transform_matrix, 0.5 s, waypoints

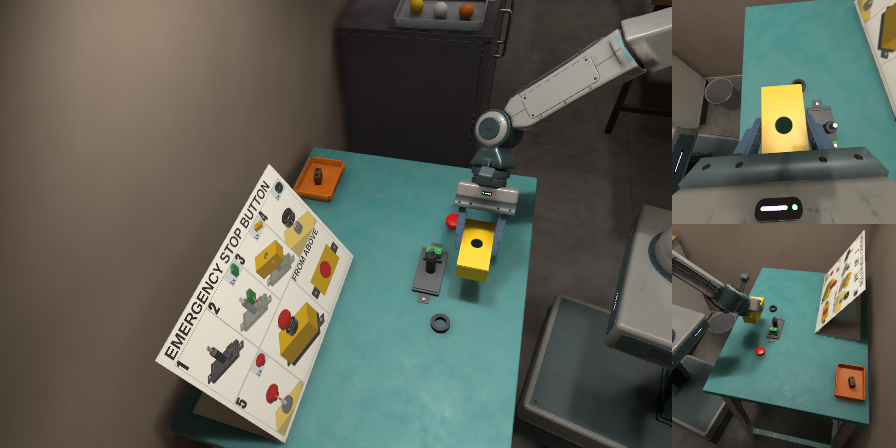R 454 234 122, -11 63 -77, 98 19 1, 58. Base. Camera 349 817 893, 38 -52 -77, -87 -48 -11
matrix: -0.152 0.982 -0.107 0.454 0.756 0.186 0.628 0.234 0.637 0.014 -0.771 0.122; gripper: 0.058
base: 0.000 0.000 0.000

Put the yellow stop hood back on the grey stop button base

matrix: -0.150 0.982 -0.113 0.536 0.754 0.187 0.630 0.251 0.640 0.010 -0.769 0.096; gripper: 0.048
